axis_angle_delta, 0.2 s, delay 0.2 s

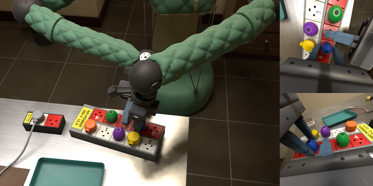R 884 -290 53, 87 -35 -33, -38 -93 -1, 0. L 900 -247 64, -4 -9 -99, -93 37 0, 43. Camera 1450 -251 836, -65 1 -76, 4 100 -2

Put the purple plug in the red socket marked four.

right position: 0.0 -0.1 -1.7; rotation: 0.20 0.98 0.02 2.5
left position: 0.2 -0.1 3.0; rotation: 0.45 0.88 -0.17 0.1
